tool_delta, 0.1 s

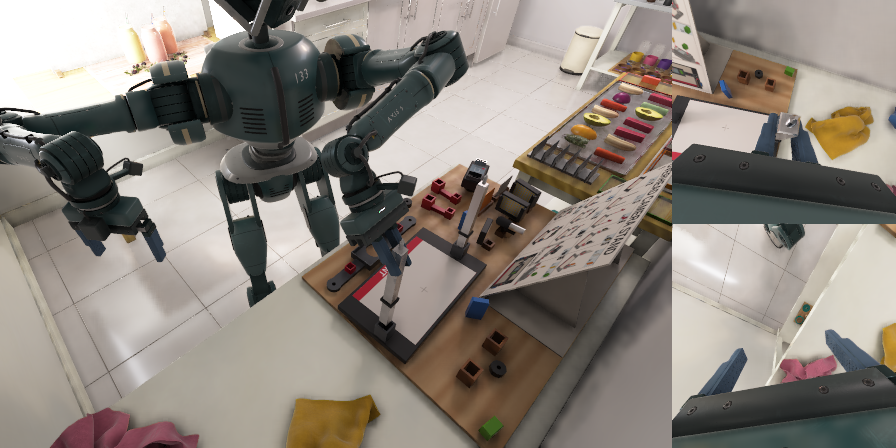R -385 527 447, 0 100 -1, 99 0 -12, 110. L 110 508 402, 46 77 -44, -69 0 -72, 19. Base. Camera 1544, 0 71 70, 100 0 0

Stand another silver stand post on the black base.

R500500500 L496501503501500499496
